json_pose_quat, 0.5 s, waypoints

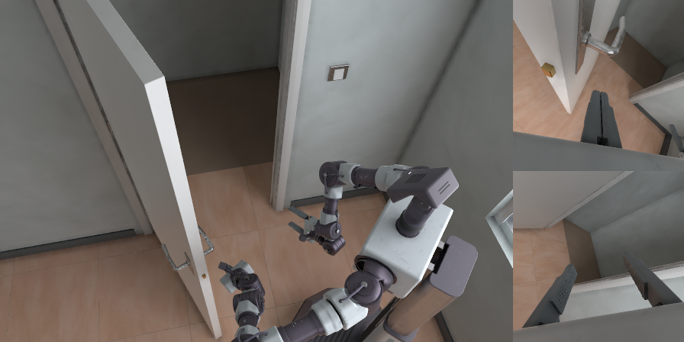R 458 -125 867, 95 -17 -25, 20 -24 95, 81. L 536 254 997, 71 -24 -66, -24 -97 9, 0. Camera 123 698 2555, 29 -46 -84, -84 -55 1
{"right": {"position": [0.458, -0.125, 0.867], "rotation": [0.427, 0.654, 0.442, 0.440], "gripper": 0.081}, "left": {"position": [0.536, 0.254, 0.997], "rotation": [0.090, 0.907, -0.093, 0.401], "gripper": 0.000}}

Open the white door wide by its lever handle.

{"right": {"position": [0.458, -0.126, 0.867], "rotation": [0.426, 0.655, 0.442, 0.441]}, "left": {"position": [0.616, 0.182, 1.002], "rotation": [0.043, 0.908, -0.088, 0.408]}}
